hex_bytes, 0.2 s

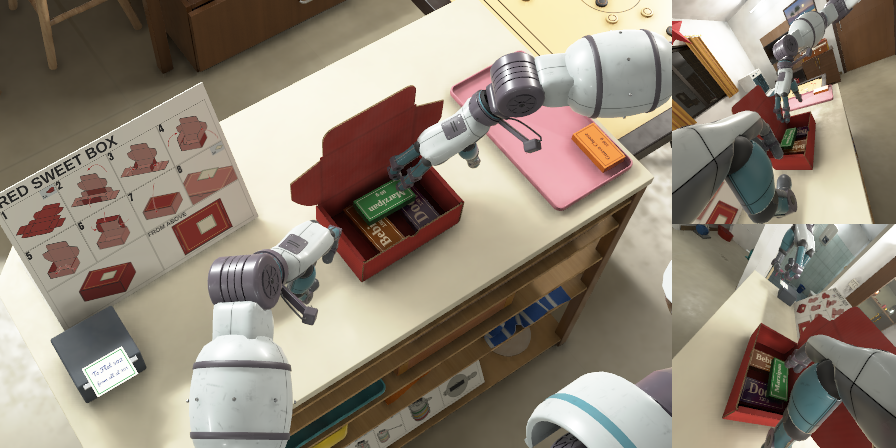R 200 1499 999, -4 99 14, -95 0 -30, 119, tips 21 -15 151, 30 129 154, 6 131 154. L -15 1437 754, 16 98 12, -43 18 -88, 16, tips 24 -33 133, 26 -84 136, 9 -54 93. Base. Camera 1627, 1 86 51, 100 -1 0

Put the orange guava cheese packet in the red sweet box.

77B6578028397FE9B6000800800800800800800800800800800800800800800800DE7800800800800800800800800800800800800
